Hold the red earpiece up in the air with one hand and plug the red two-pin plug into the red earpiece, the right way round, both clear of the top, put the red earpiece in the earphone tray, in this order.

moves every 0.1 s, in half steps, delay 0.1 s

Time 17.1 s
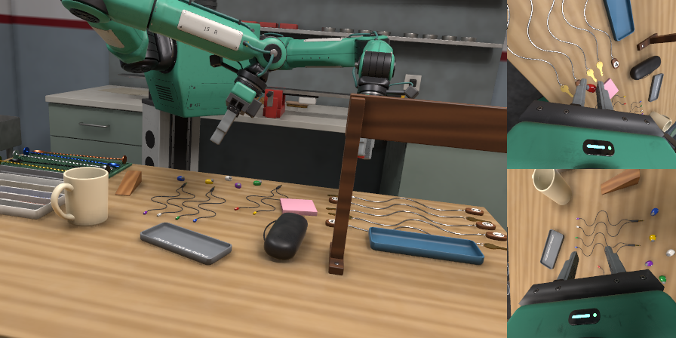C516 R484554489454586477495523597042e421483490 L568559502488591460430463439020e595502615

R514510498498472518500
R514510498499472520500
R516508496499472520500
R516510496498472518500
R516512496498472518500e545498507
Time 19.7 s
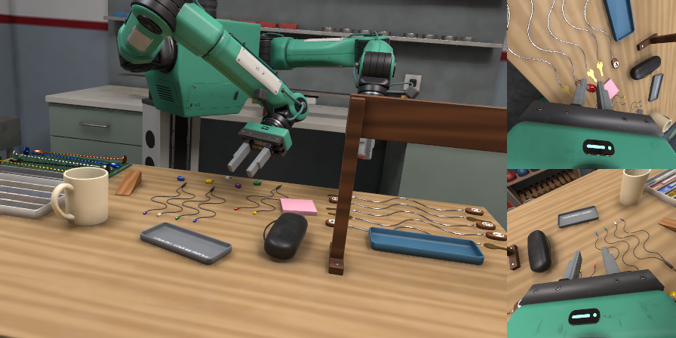C516 R499567484450554432420500559040e453486495 L568559502488591460430463439020e595502615

R494526497e510516499
R495540494500504500500e511524498
R495546494e514532498
R494546497500502500500
R497540500500502500500
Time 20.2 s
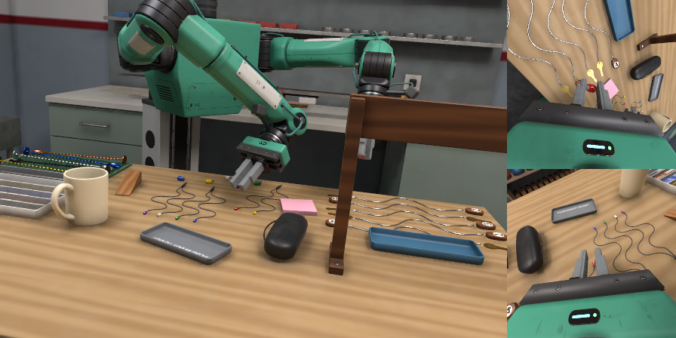C516 R497578482448554434421500561015e456492494 L568559502488591460430463439020e595502615

R499530501
R499518501
R499508501
hold
R500498503
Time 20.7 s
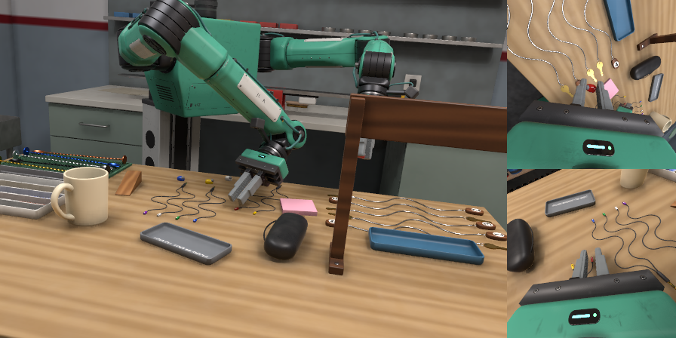C516 R497583482448554434422500562015e457496494 L568559502488591460430463439020e595502615

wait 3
R500500503
R503504503
R503508503
R503508503500498500500
R503508503
R501508504
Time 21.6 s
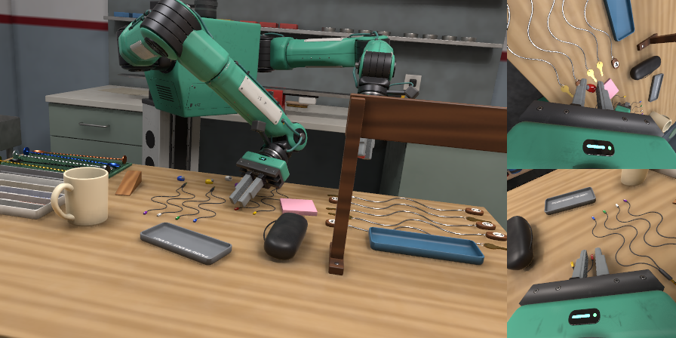C516 R498585482448554434421500561015e458498494 L568559502488591460430463439020e595502615

R500508503
R499506501
R497504500
R499498501
hold
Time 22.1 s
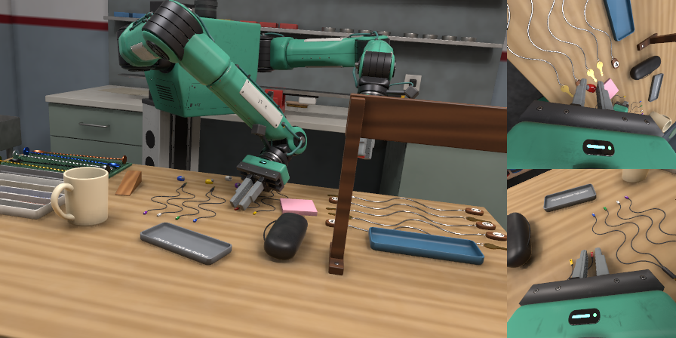C516 R498587482448554434421500561015e459499494 L568559502488591460430463439020e595502615

hold
hold
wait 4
R499498501500500500485
hold
hold
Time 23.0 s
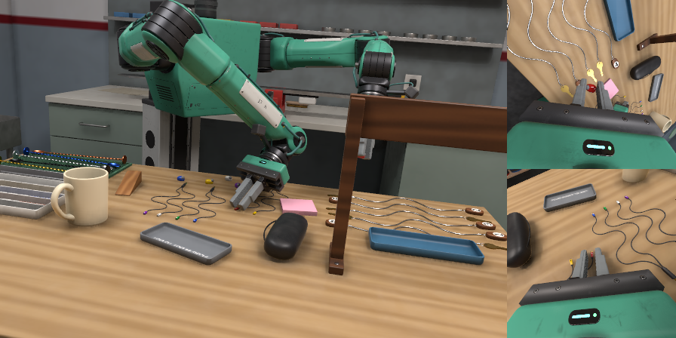C516 R498587482448554434421500561005e459499494 L568559502488591460430463439020e595502615

hold
R499496501 L497498503
R500486500499496501500 L492498500
R501476501497492503500 L482500498
R501462501497486503500 L469500496
R501450501496482504500 L459502494
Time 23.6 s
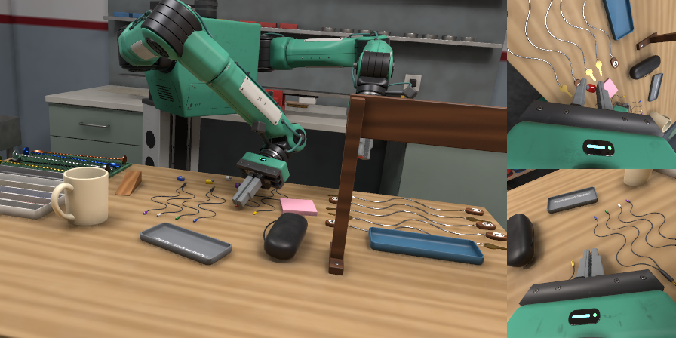C516 R499583482451553431418499558004e458495495 L565560501488591460430463439020e594502614

R501448507493476507500 L456502491
R504456516493470510500 L456502491
R506470521491468511500 L456502491
R507480526491468511500 L458502493
R507486529493468510500e523482517 L455502493
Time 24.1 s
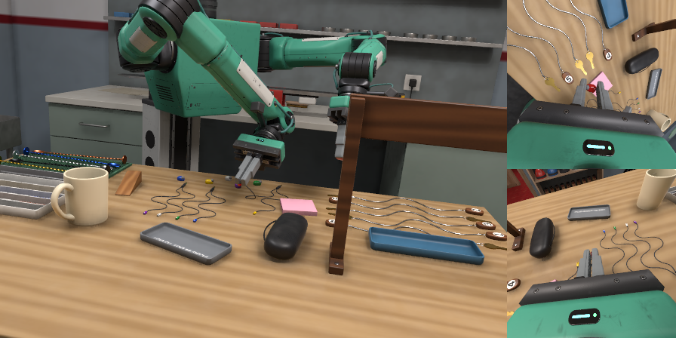C516 R500573485467545417406495535004e458487497 L553561498488591460430463439020e590501608

R506490530493470510500 L455502493
R506492533493470510500 L455500493
R506492533493468510500 L456502491
R506492533493468510500 L456502491
R506494533493470510500 L458502493
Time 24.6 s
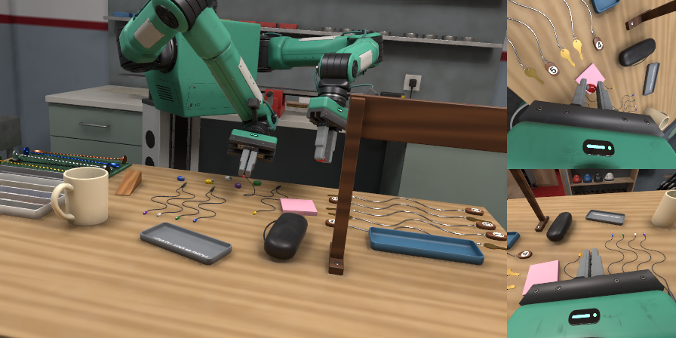C516 R502570494490536407401487506004e464482501 L541562496488591460430463439020e584501602

R507494534493468510500 L455502493
R507494534493468510500 L455502493
R507492534493468510500 L455502493
R509492533493468510500 L458502493
R512490527493470510500e507498505 L458502493
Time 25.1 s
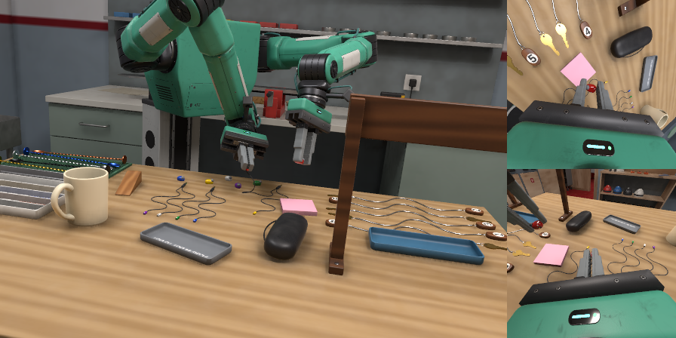C516 R504569503516529406405477477004e470479506 L529563493488591460430463439020e578501596

R513488518493470510500e482508487 L458502493
R514484492494478505500e461502476 L461502493
R515480472497488503500e451492477 L466502493
R513482469e460488483 L475500496
R509488478500498500500e476492492 L483498499
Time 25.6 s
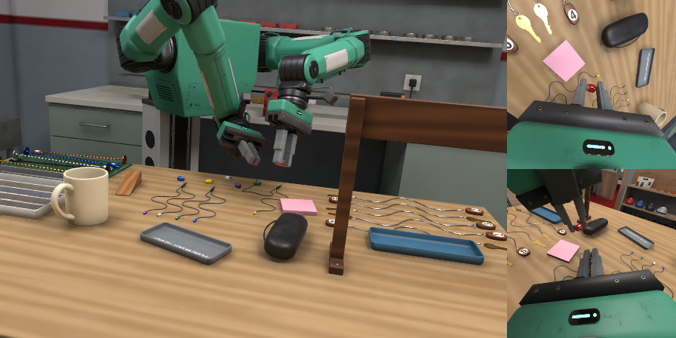C516 R508565501532527409413470461004e462478501 L519564490488591460430464439020e573501591

R506492489e487496495 L491498502
hold
hold
hold
hold
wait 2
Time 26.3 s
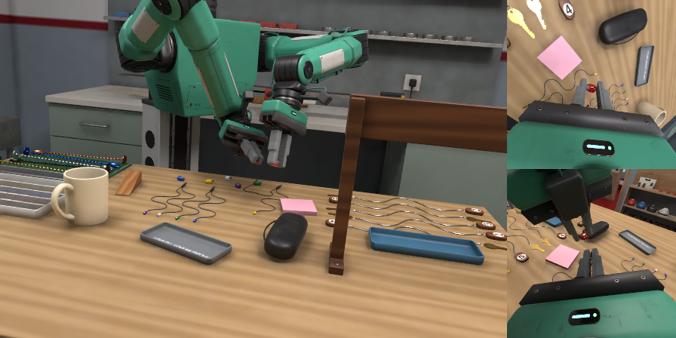C516 R509564499532527409413470460004e460477501 L517565490488591460430464439020e572501591

hold
hold
R501498504
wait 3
R506498500497498500500e496510496
R512498495e492516491
R513498493496500498500e492518488
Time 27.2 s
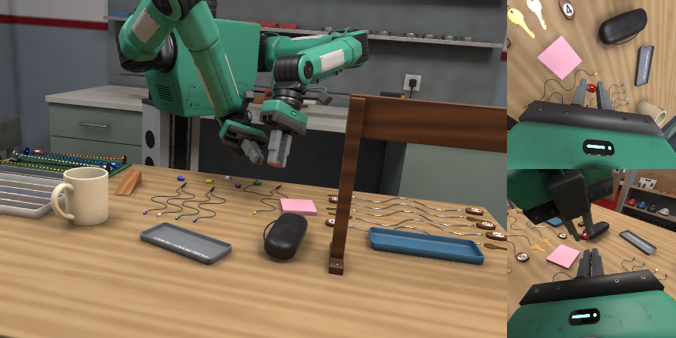C516 R510565498533526409413470460004e459479500 L517565490488591460430463439020e572501591

R514496495496498498500e495518491
R514498495e492516491 L500498503
R512496495499498499500e489516491
R509496495e485518489
R507496496499500499500e489516491
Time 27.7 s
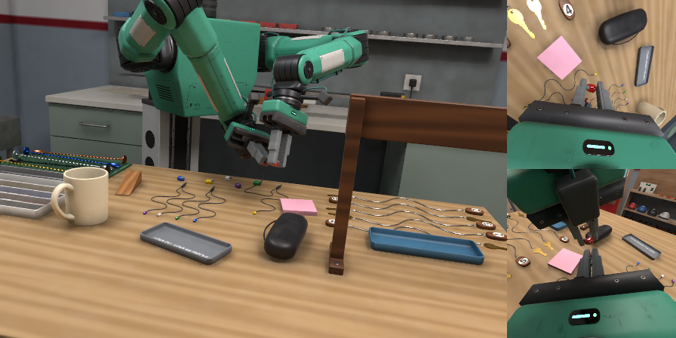C516 R513564496534523409414470460004e456483497 L517564490488591460430463439020e572501591

Re490512493
hold
hold
R500496503
hold
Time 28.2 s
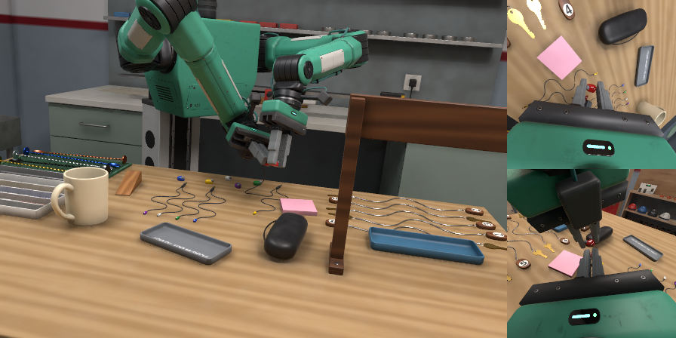C516 R514564495534523409413470460004e455485496 L517564490488591460430463439020e572501591

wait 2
R500496500497500500500e496506496
R500496497e488512490
R500496497499500499500e484516488
R500496497e481516488
R501496499e482516489
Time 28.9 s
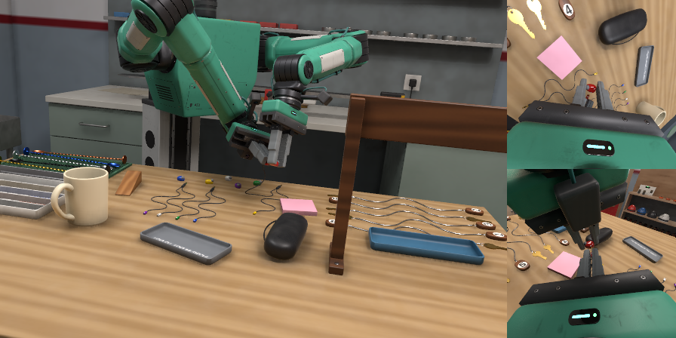C516 R514563494534522409413470460004e452487494 L517565490488591460430463439020e572501591

R503496500e486514491
Re492510494
hold
hold
hold
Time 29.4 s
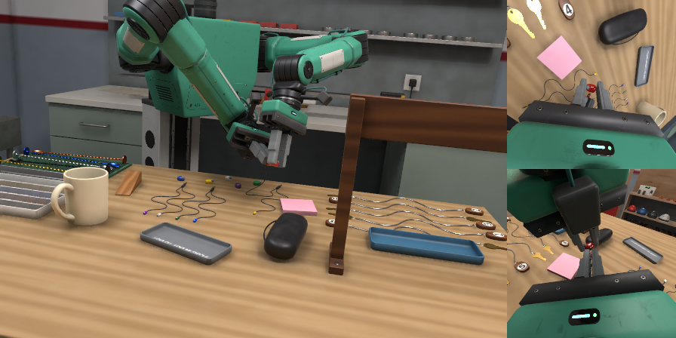C516 R514563494534522409413470460004e450490493 L517564490488591460430464439020e572501591

hold
R501498501
Re488512492
R501496501e481518488
R500496500e482520489
R501496499500498500500e486510494
hold
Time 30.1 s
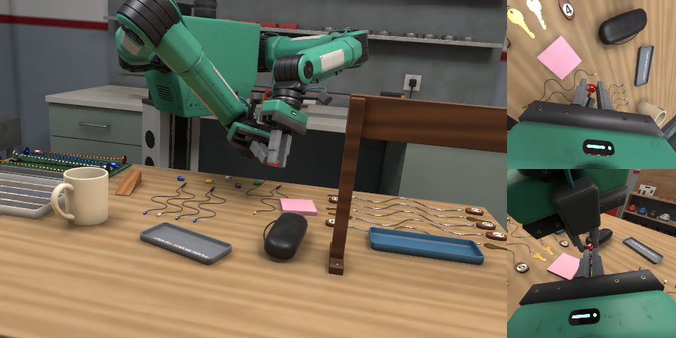C516 R515563493535522409413470460004e447493491 L517565490488591460430464439020e572501591

R501498501
R503496500
hold
R501496499
R501496499
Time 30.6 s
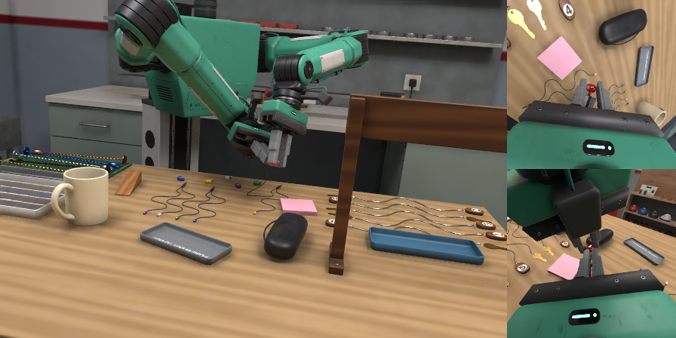C516 R515563493535522409414470460004e446492491 L518564490488591460430463439020e572501591

R501496499
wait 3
R503496497
R506494495e490512495
R506494495e485520492
R506494492e485516492
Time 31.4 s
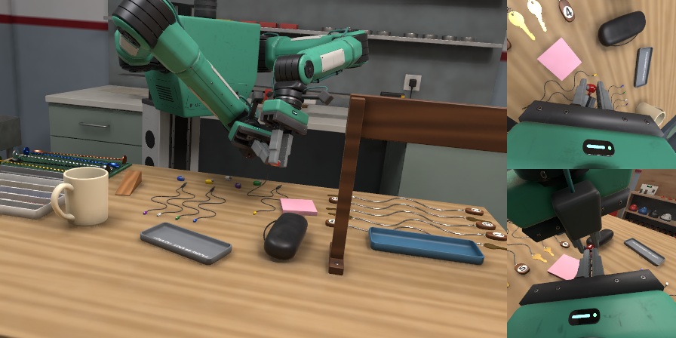C516 R516563492535523409414470459004e444494490 L518564489488590459430463439020e572501591

R506492492e492510497
R507492490
R509492489
R509492489
R510492488
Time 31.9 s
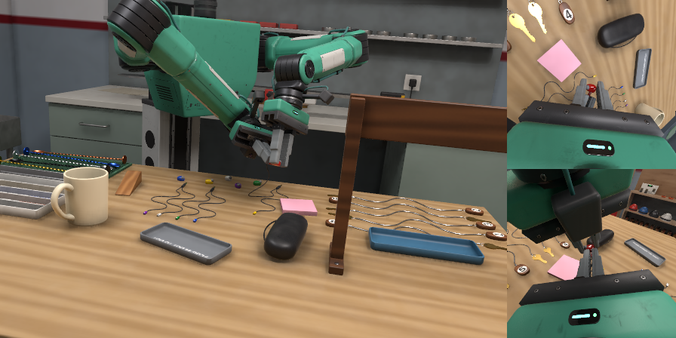C516 R516562491535524409414470459004e443495490 L519564489489590458430463439020e572501591

R510492488
R509492489
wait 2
R506494492
R505494493
R503496494
R503496497
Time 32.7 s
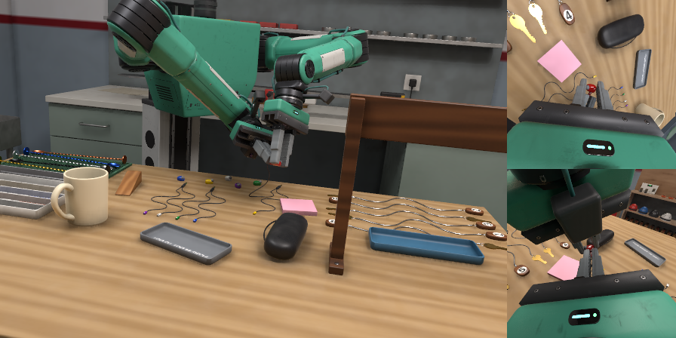C516 R516562491535524409414470459004e443495490 L519564489489590458430463439020e572501591

R503496497
R501496499
R500496500
R501496501
R500498503
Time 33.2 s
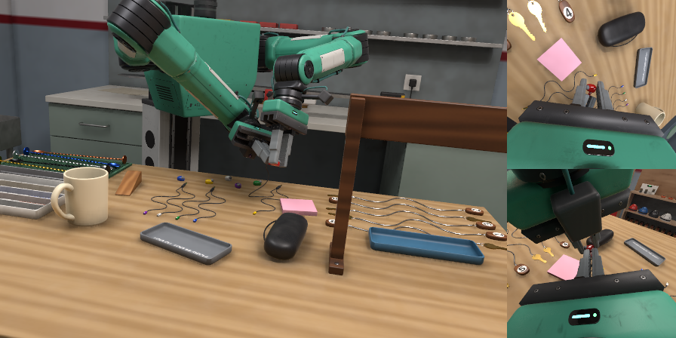C516 R516562492535523409414470459004e443496490 L518564489488590459430463439020e572501591

R500498503 L495500507501502501520
R500498503
hold
hold
hold
hold
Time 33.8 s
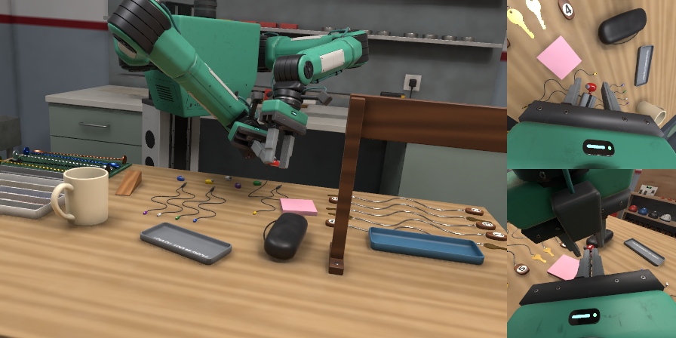C516 R515563492535522409414470460004e443496490 L517564490488591460430463439040e572501591

L510486493
L520472487
L537452501
R499498501500502500500 L550436525
R493496495501506499500 L556434549
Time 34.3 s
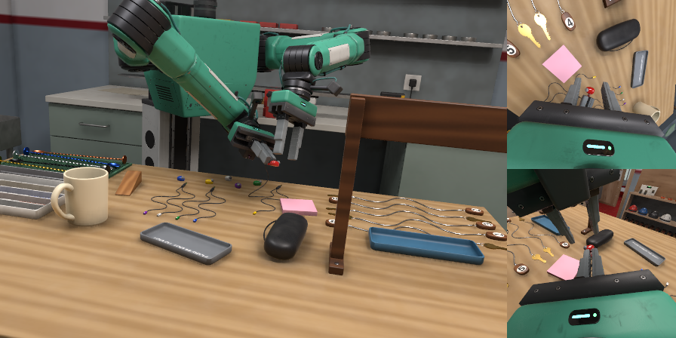C516 R515563492534522409413470460004e443496490 L525555490488591460430463439040e576497594

R485498487503510497500 L554442564e553464557
R473500473506516495500 L555452572
R463500460507522493500 L555460574
R454500450509528492500 L551466570
R450498446510532491500 L546472561
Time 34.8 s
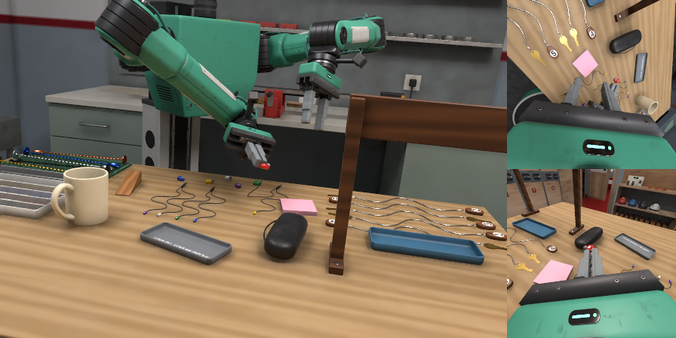C516 R507563483520526406406477474004e435498488 L540543508488590459430463439040e591489613

R447500445512534489500e452506492 L534478545
R447500445512534489500e459508497 L521484532
R447500445510534491500e455508495 L509492516
R448500447510534491500e459508497 L503498506
R447502445512534489500e458508498
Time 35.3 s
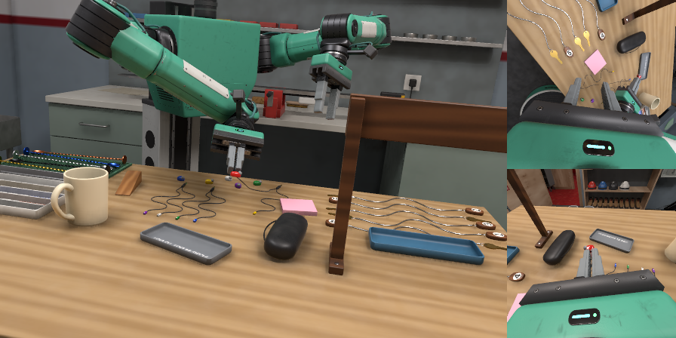C516 R493564467492536407401488504004e422500486 L545539515488591459430463439040e595488620

R448502447510534488500e465508500
R450502448510532491500
R450502448510532491500
R448510450510532491500
R451520450512534489500
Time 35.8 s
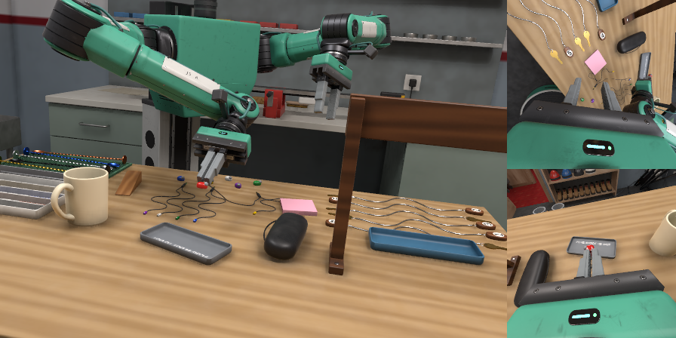C516 R478566452469548418406496534004e411503486 L545539515488591460430463439040e595488620

R455530454510530491500
R461536460509526492500
R466536469506522492500
R473530476505518493500
R482520484504512496500
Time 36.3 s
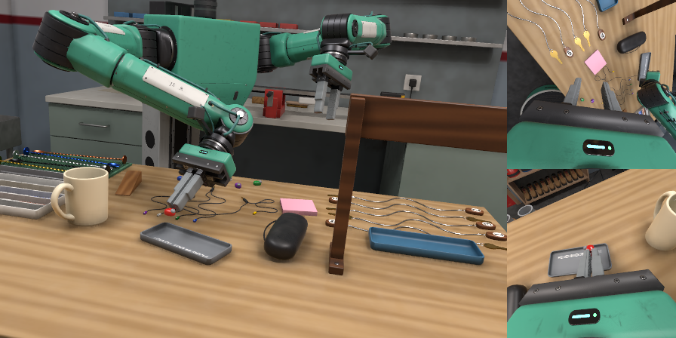C516 R468575441455558432417500555004e407508486 L545539515488591460430463439040e595488620

R489512491503508497500
R496506498
Re510496499
hold
hold
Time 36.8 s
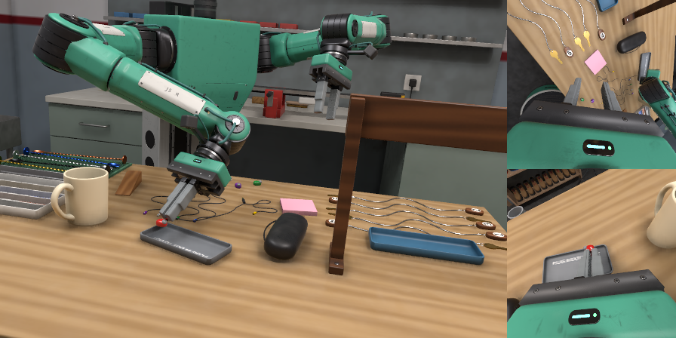C516 R467578439453559434419500558004e407509486 L545539515488591460430463439040e595488620

hold
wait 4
R500500503500498500500
R500504503500494500500
R498506504500494500500
R500506506500494500500
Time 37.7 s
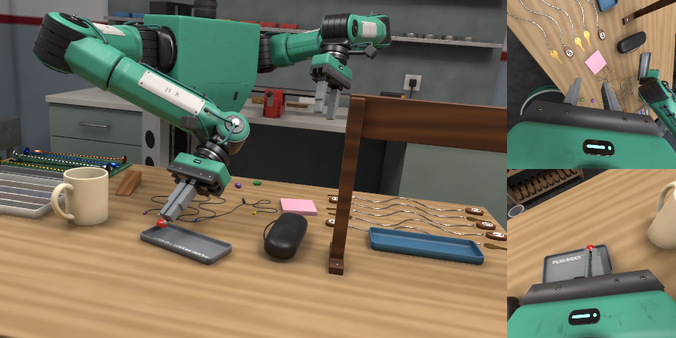C516 R467579439455559433417500556004e407509486 L545539515488591460430463439040e595488620

R501506504500492500500
R500508503500492500500
R498508504500494500500
R500506506500494500500
R501506504500494500500
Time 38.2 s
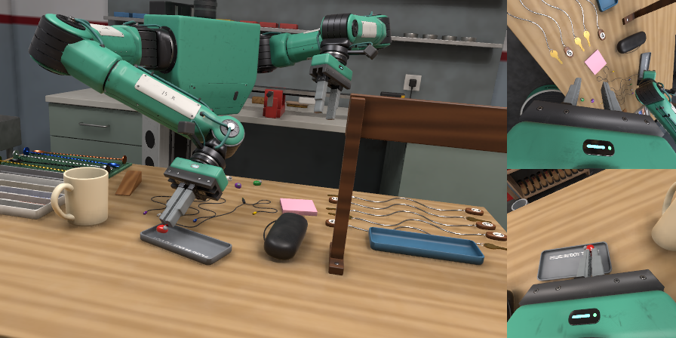C516 R467581440459559431414500551004e405509487 L545539515488591460430463439040e595488620

R500508503499496501500
R500508503499496501500
R500508503
R500506503
R500502503
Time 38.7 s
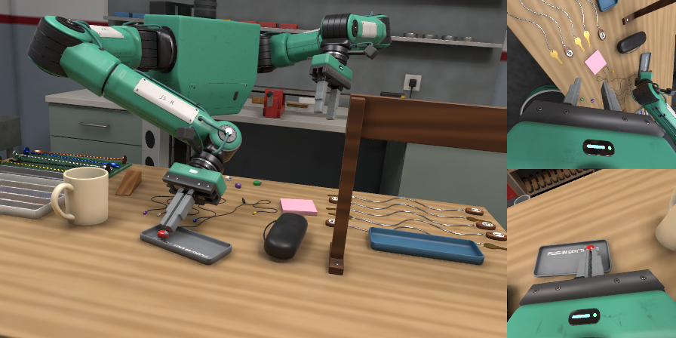C516 R467584440461559429412500548004e405510487 L545539515488591460430463439040e595488620

R500500503
R500502503
R500502503
R500500503
R500500503
